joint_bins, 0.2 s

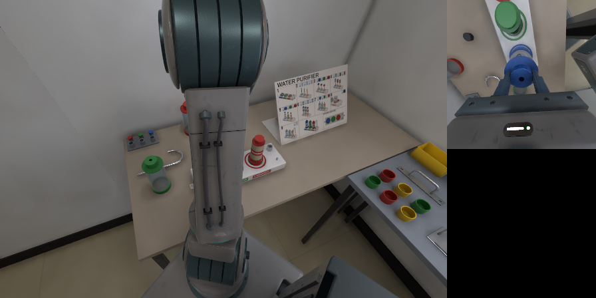R joints 62 10 19 129 -5 43 -90, 316 -249 1061, -1 1 -100, -78 63 1, 45. Torso joints 601. Base. Head -52 49. Camera -29 89 1609, 40 -52 -75, -79 -61 0

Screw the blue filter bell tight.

118 127 116 128 132 128 202 93 128 128 128 128 128 128
